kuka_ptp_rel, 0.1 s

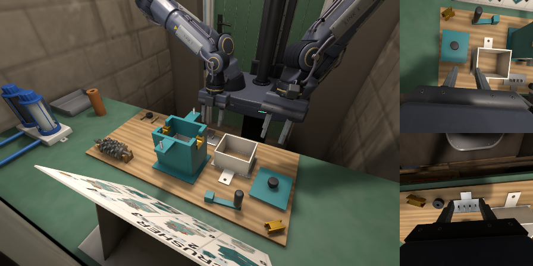R joints 21 45 52 131 -81 57 -90, 351 -102 69, 17 0 -99, 0 100 0, 58. L joints -9 21 7 121 -48 31 52, 443 134 145, 34 -6 -94, -2 -100 6, 40. Torso joints 510. Camera 917 147 513, -68 -37 -63, -46 89 -2

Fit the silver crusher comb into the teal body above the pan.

R: PTP_REL {A1 -0.07, A2 0.19, A3 -0.21, A4 0.08, A5 -0.35, A6 -0.07, A7 0.28}
